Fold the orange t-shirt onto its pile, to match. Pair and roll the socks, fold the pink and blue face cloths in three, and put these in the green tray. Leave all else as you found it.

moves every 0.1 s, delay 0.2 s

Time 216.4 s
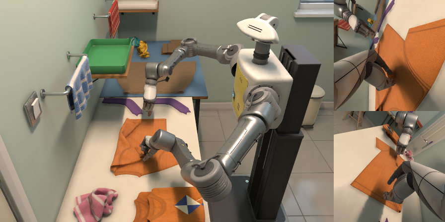C535 R480729580483599501496500400014t515529634i517572635m507547580r489543571e541674673 L477740503453588497506500400006t516466634i517433635m507453580r489457571e537671403

L498496504500500489500t500502500i500498500
L497494505499499488500t500504500i500496500
L498493505498499489500t500502500i500498500
L498493504498500490500t500502500i500497500e482471514
L498491504497500489500t500501500e480471517
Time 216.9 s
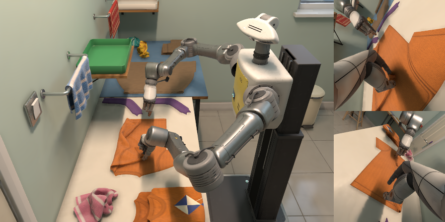C535 R480729580483599501496500400014t515529634i517572635m507547580r489543571e541674673 L476739505466594496507498400014t515471634i517429635m507453580r489457572e531664407

L496487505496499488500t500501500e480468520
L497483506497499487500
L498481505498499490500
L502484502499499493500
L502485501500498495500
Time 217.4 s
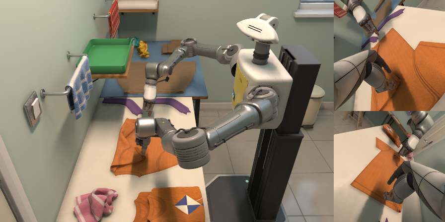C535 R480729580483599501496500400014t515529634i517572635m507547580r489543571e541674673 L475733507486599491507492401016t515472634i517427635m507453580r489457572e522649415

L502487500500498496500
L502492500500499497500
L502497500
hold
hold
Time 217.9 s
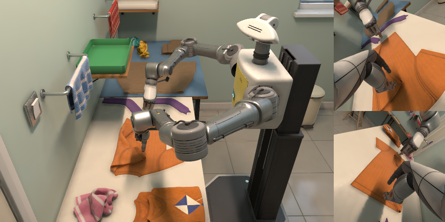C535 R480729580483599501496500400014t515529634i517572635m507547580r489543571e542674673 L476728508494599490508491401016t515472634i517427635m507453580r489457572e521643417

hold
R501500500e499501498 L501500500e498499502
Re499499498 Le498498502
Re499497498 Le497497502
Re499497498 Le497497502
Re500495497 Le497496503
